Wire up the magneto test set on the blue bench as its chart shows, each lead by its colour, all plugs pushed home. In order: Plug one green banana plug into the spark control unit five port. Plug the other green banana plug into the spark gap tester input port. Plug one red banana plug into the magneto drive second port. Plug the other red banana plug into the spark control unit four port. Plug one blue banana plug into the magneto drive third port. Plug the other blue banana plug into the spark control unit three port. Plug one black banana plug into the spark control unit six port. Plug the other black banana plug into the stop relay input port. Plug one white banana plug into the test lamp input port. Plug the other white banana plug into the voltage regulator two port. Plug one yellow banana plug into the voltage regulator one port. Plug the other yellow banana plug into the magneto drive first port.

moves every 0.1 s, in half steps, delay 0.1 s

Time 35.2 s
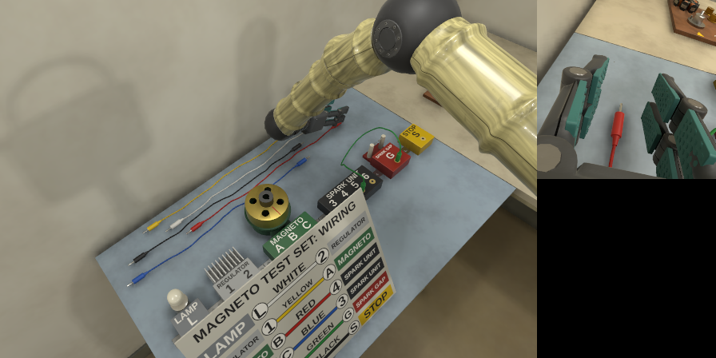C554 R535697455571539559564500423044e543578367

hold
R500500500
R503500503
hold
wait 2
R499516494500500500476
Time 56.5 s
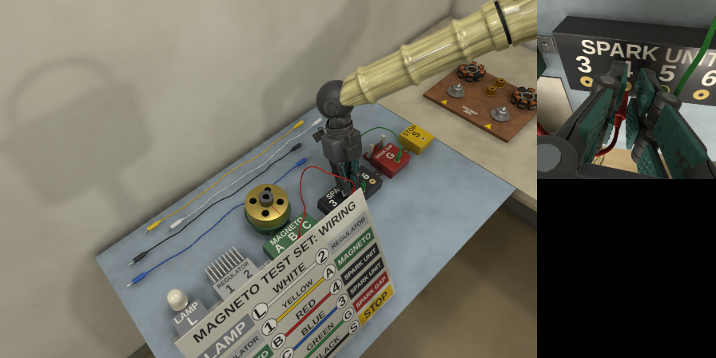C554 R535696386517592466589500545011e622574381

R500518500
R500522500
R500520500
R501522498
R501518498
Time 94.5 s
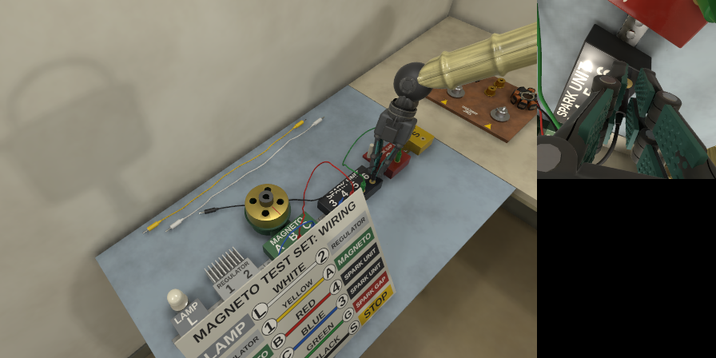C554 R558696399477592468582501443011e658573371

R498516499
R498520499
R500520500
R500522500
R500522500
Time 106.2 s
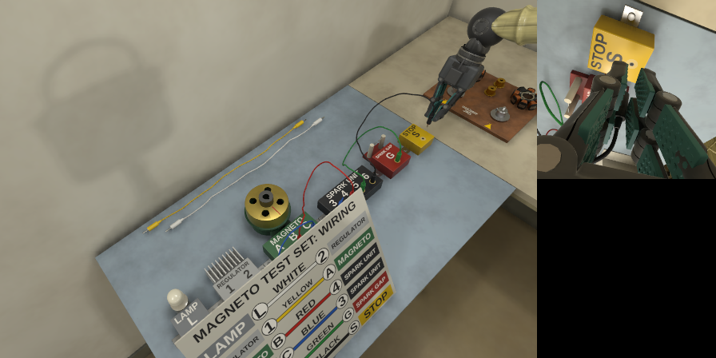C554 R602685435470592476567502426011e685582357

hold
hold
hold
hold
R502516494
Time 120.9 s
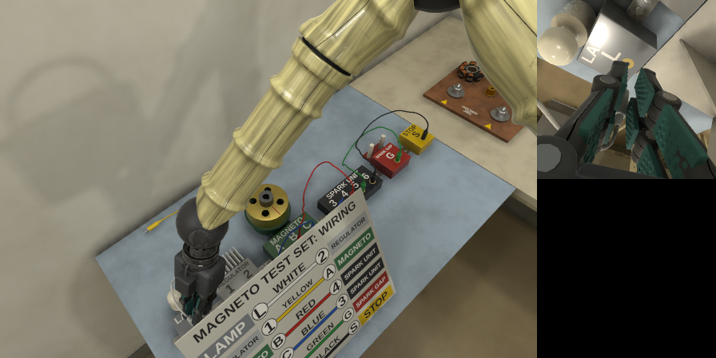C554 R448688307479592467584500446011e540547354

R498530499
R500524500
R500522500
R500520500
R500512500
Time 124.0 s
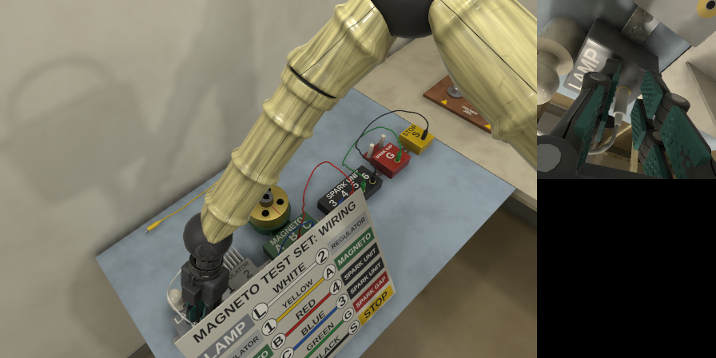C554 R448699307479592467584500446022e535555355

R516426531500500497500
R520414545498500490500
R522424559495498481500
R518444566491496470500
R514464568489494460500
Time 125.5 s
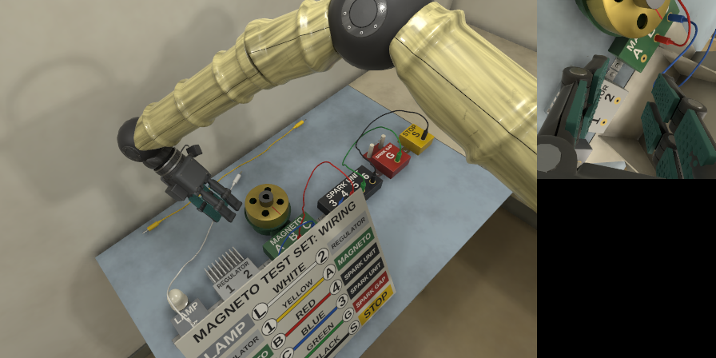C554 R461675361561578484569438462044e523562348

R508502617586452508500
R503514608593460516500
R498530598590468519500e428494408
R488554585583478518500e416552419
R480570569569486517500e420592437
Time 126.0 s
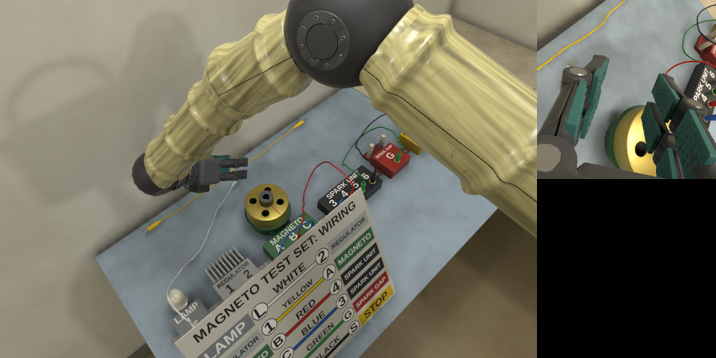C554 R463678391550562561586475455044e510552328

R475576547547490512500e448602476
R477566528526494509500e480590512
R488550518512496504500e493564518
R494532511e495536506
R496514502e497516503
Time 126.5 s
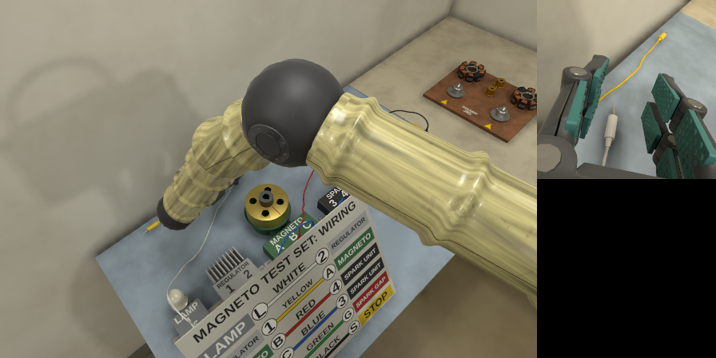C554 R459695403540539583590500456044e499574324

hold
R500500500
hold
hold
R501518496500500500476
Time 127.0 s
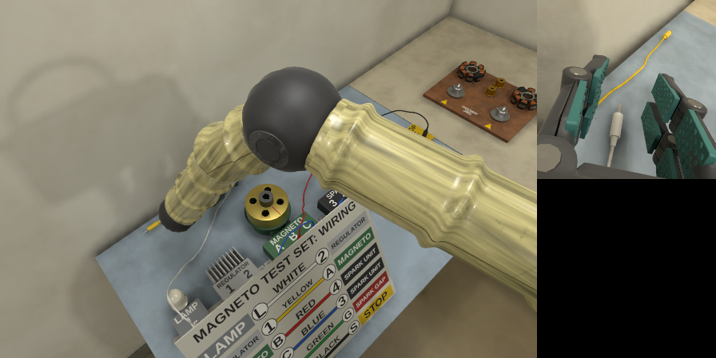C554 R458697404539539583590500457044e499576325

R505536494
R505544494
R501538498
R501530498
R500520500
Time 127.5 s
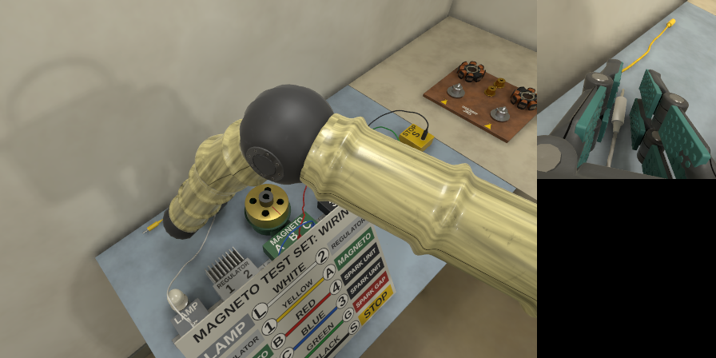C554 R459705403540539583590500457020e497583324

hold
R501504498
R501502498500500500490
R501502498500500500490
R500502500500500500483
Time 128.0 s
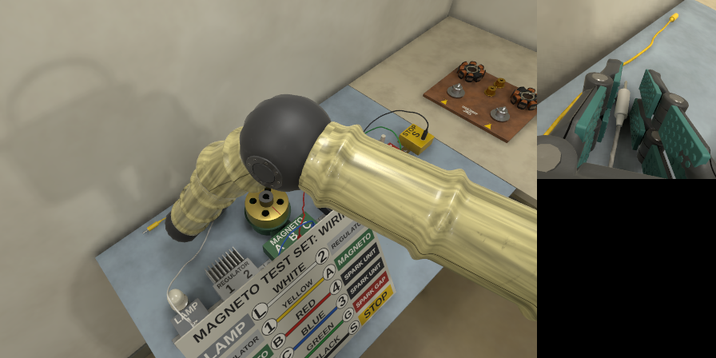C554 R459708403540538583590500457017e497585324

hold
hold
hold
R500488497e503488503
R501470496e506470502
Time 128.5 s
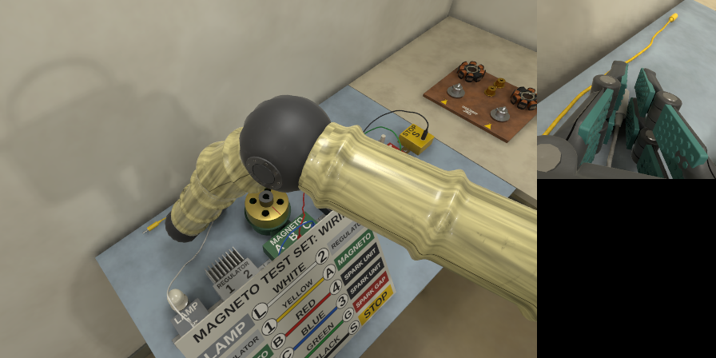C554 R459708403540538583590500457011e497586324

R502444491496500502500e515438504
R504424488486500504500
R506416479475502508500
R507418472464504512500
R508426458453506516500e585386554
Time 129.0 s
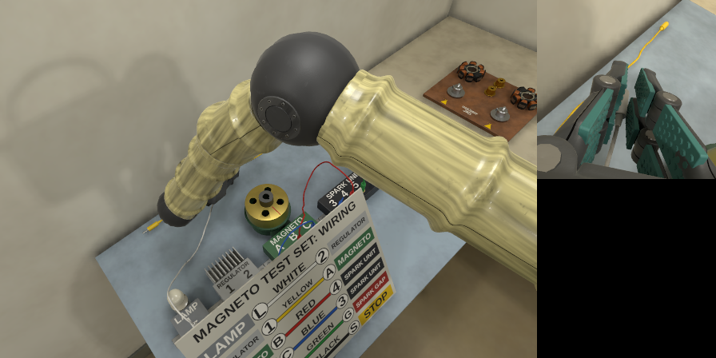C554 R460691399537550578590499457011e502567326

R510436446446506518500e604398569
R512450435444506522500e610418571
R511464426446506523500e610440571
R509474419447506524500e607462571
R510480418447506524500e607480574
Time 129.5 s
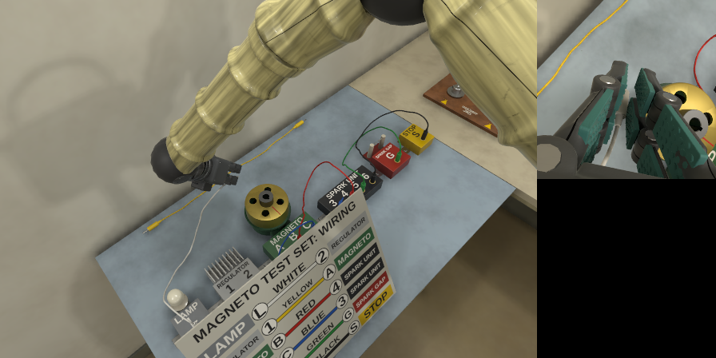C554 R462677383527585545589495455011e527542341

R511484416449506525500e609496575
R511484419450506527500
R513486418450506527500
R513490418452506528500
R517498419455506528500
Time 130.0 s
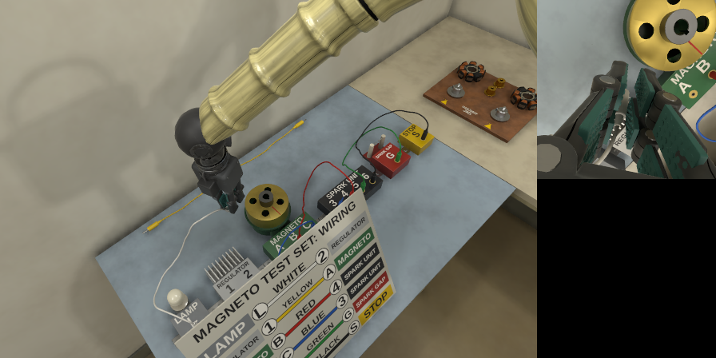C554 R465673361506600502588496452011e555541359

R523506418457504527500
R534518417461504525500e594560558
R540530419467504522500e582562551
R540538432477502515500e555548534
R536540447488500508500e529532518
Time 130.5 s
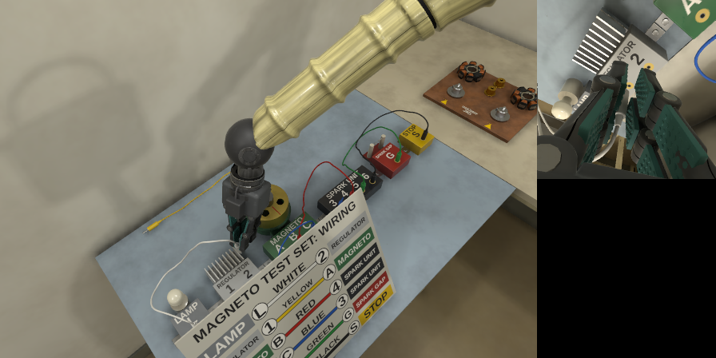C554 R473677339483594470587499450011e578552373

R525530463
R518520478
R509508489
hold
R500500500
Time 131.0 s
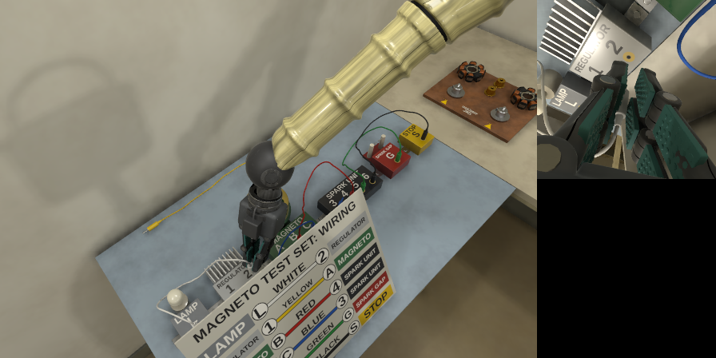C554 R478683332481593467587500450011e582556375

hold
hold
hold
hold
hold
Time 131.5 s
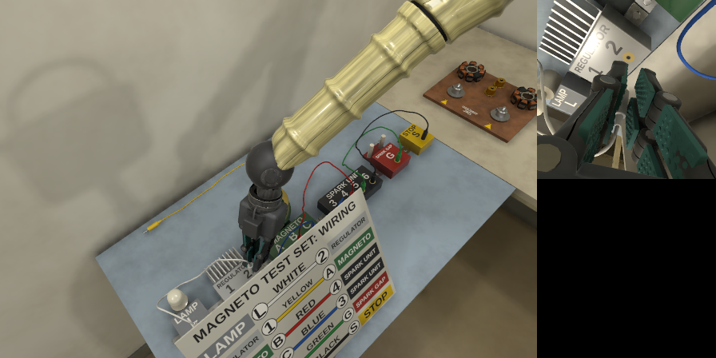C554 R478683332481593467587500450011e582556375

hold
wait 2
R498516499
R498532499
R498540499
R498536499
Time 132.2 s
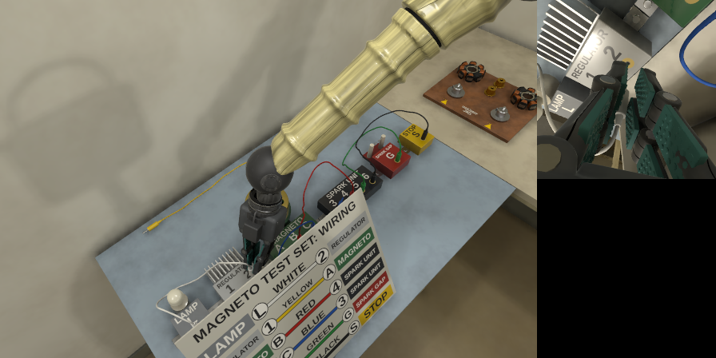C554 R478688332481593467587500450011e580558375

R500530500
R500524500
R498522499
R498520499
R500512500
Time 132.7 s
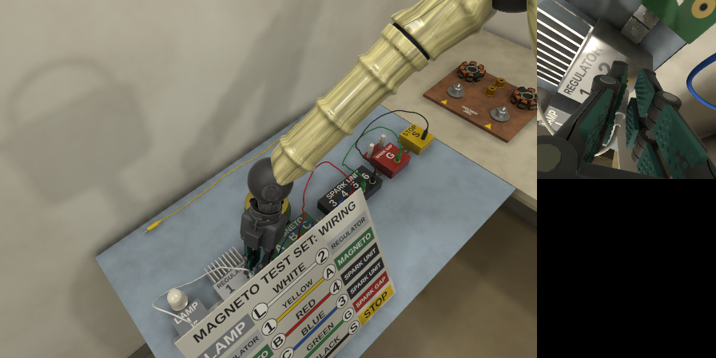C554 R478696332481593467587500450011e576562376

hold
hold
R500508500
R500514500
R500520500
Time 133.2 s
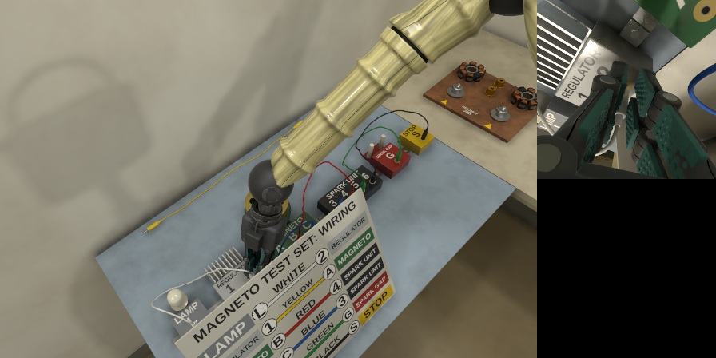C554 R478697332481592467587500450011e576563376

R498520499
R498524499e490516502
R498524499e489514501
R498522499e488504498
Re485498496
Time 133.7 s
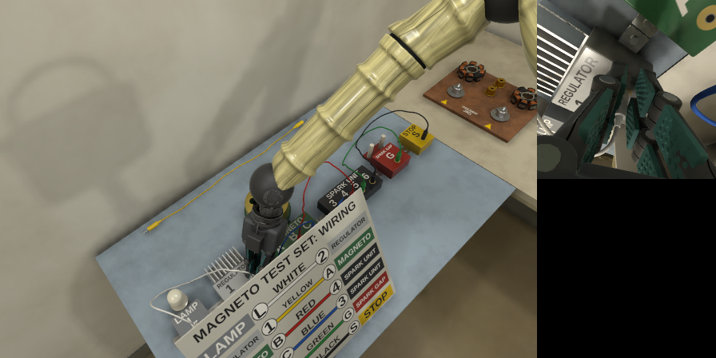C554 R478700332481592466587500450011e576567377

hold
hold
R498506499
R498496499
hold
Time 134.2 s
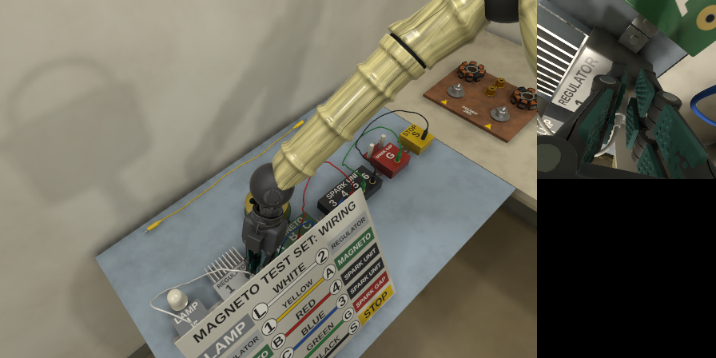C554 R478700332481592466587500450011e576567377

R498494499
hold
hold
R500500500
hold
hold
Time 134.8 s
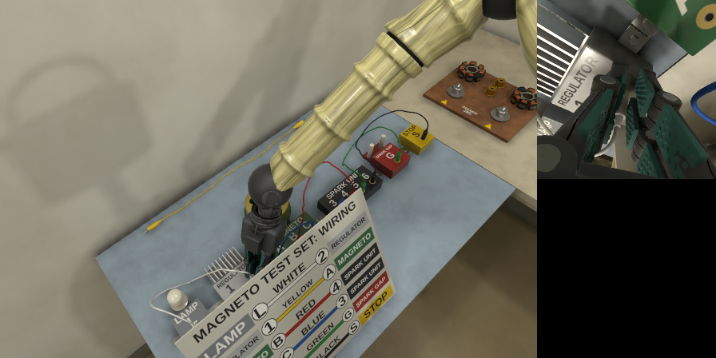C554 R478699332482593467587500450011e574565376

hold
R500500500501500498511
hold
hold
hold
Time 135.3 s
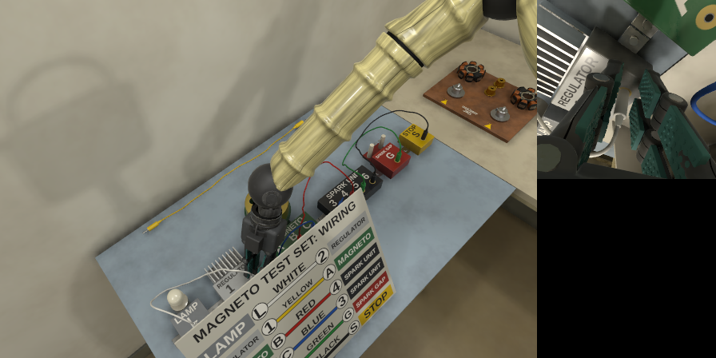C554 R478699332482593468587500450022e574565376

R500496500
R502488501499500502500
R503476505
R507464511
R507456516
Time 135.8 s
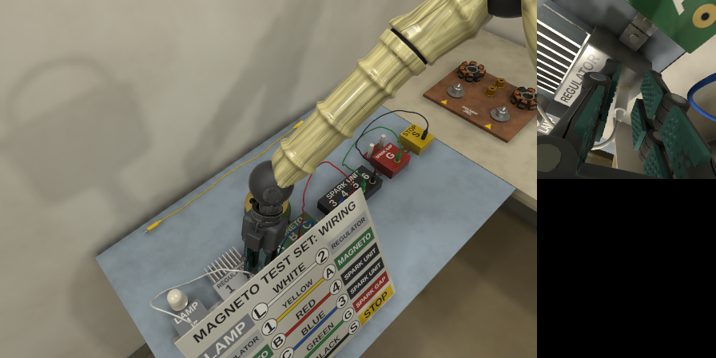C554 R478697333481593467587500450022e577564376

R506450518501504498500
R502450520503512493522
R496450520507528482500e483438473
R486456520508544471500
R479462519507560459500
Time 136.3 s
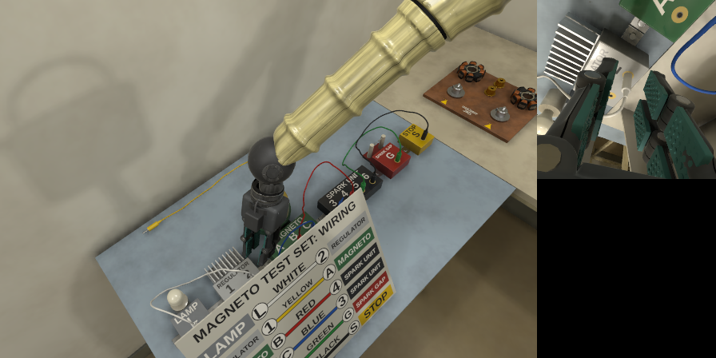C554 R479684338483594471581496441038e580553374

R472470519505570453500
R465476518500572449500
R458482517493574448500e406502460
R452490515485574449500
R450496511478572454500
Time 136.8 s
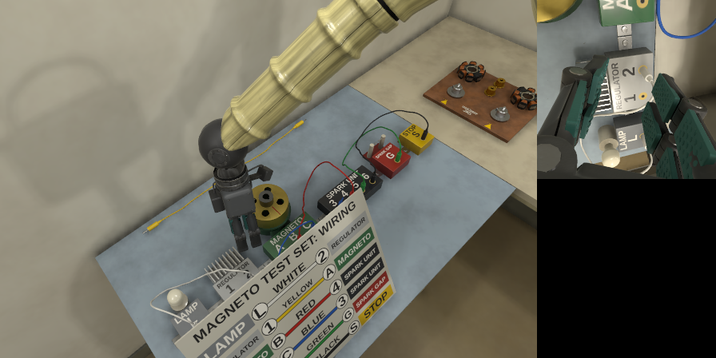C554 R471676344509596475524473407044e557541360

R446496510473572460500
R444498509469572465500
R443498510467570471500
R440500511466570478500e497574529
R439498512468570482500
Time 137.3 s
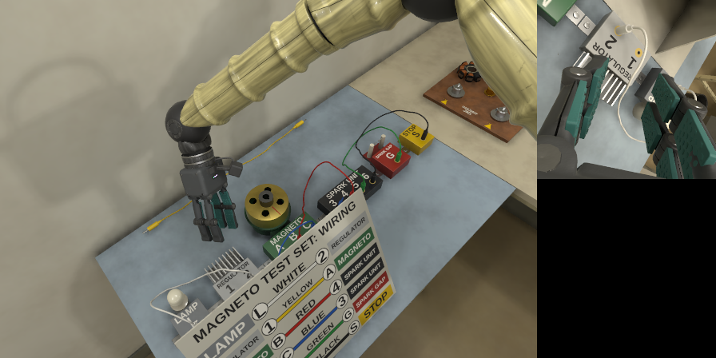C554 R457675347514581443451455425044e544556361

R440500513469568485500
R437498514472566487500
R437500514473566489500
R439500515474564487500
R442506517474562487500
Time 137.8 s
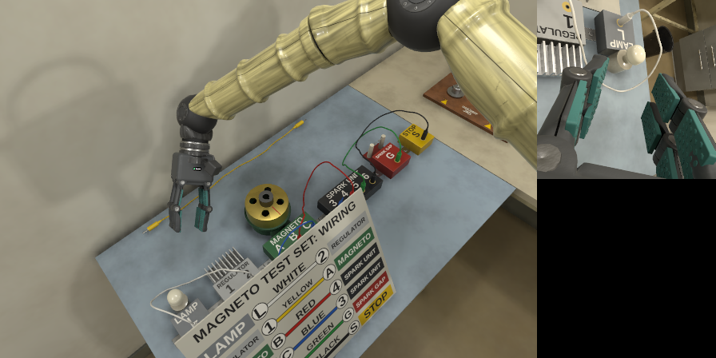C554 R440674350482562424414452482044e546569366

R440510521476564485500
R444518522474564484500
R447524524474562484500
R452530528471560485500
R456534529469560485500
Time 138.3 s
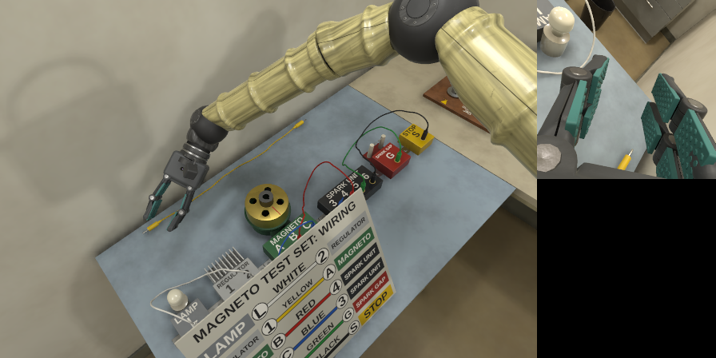C554 R425678356448550431415468542044e549577369

R463540529467560486500
R469546529469556490500
R472548529474546494500
R476548530481534495500
R480546525488522498500
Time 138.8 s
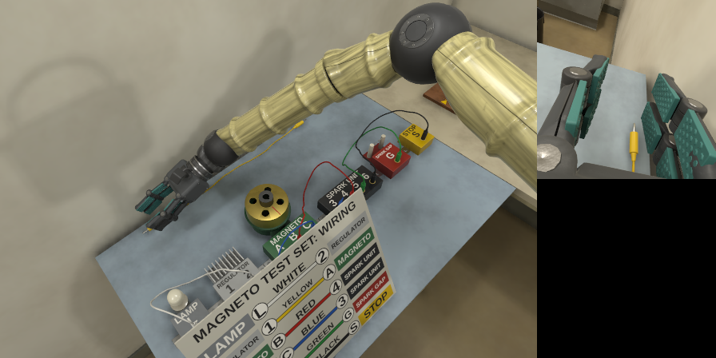C554 R415688363423540450444495583044e552590373

R482538519
R487530516
R491520511
R496514505
hold
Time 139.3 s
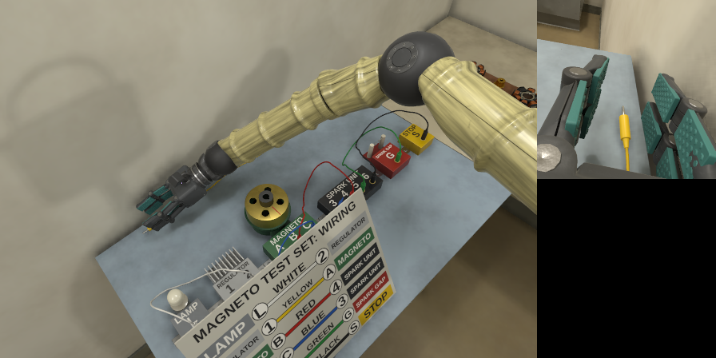C554 R411697368419538456452500588044e550600372

hold
R495500506500500500476
R490500512
R488502511
R491502508
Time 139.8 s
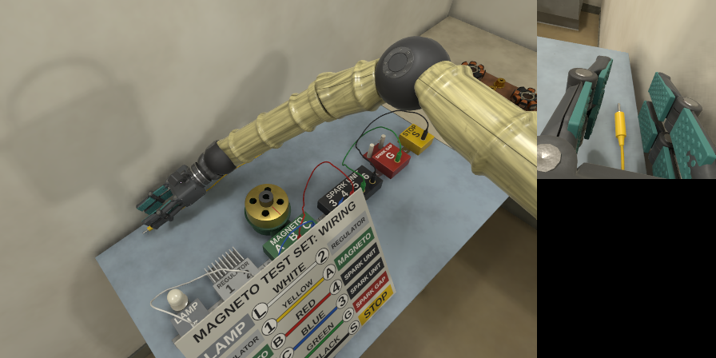C554 R410698370419538456452500588028e548601372

R495502506
R497504507
R497520503
R499536502
R500540500
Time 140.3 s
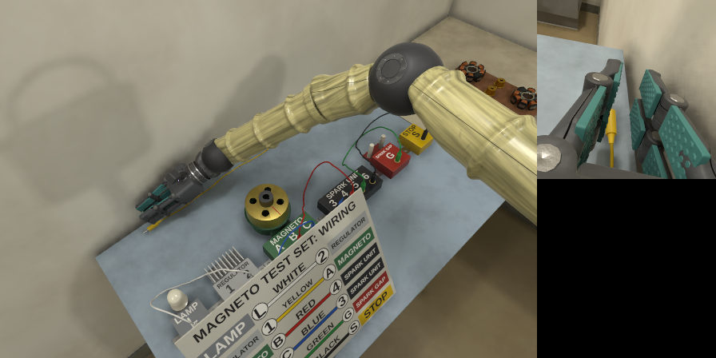C554 R408700372419538456452500588020e546603370

R498534499
R500528497
R500518497
R500508500
R500504500
